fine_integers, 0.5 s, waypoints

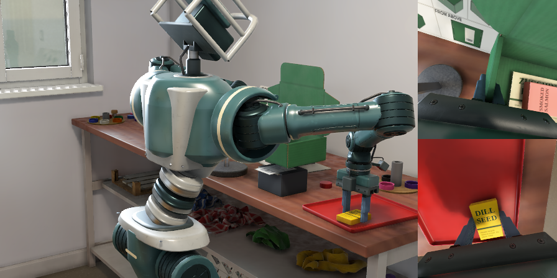R 409 -237 23, -1 0 -100, 4 -100 0, 51. L 449 223 135, 51 -1 -86, -2 -100 0, 9. Base. Camera -773 -1261 577, 55 81 -22, 83 -56 1
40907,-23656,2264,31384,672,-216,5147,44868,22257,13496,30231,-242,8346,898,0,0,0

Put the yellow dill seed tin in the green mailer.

41524,-18415,21672,30494,7755,-168,4869,44816,22235,13606,30120,-191,8328,23,-2,-6,-1
